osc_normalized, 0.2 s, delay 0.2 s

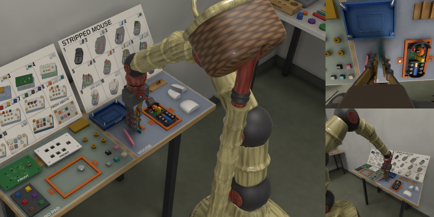R 581 47 32, 0 0 -100, 17 -99 0, 12. Base. Camera -541 790 1327, 59 -46 -67, -57 -82 6

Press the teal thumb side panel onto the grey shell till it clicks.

[0.000, 0.000, 0.000, 0.000, 0.000, 0.000, 1.00, 0.000, 0.000, 0.000]
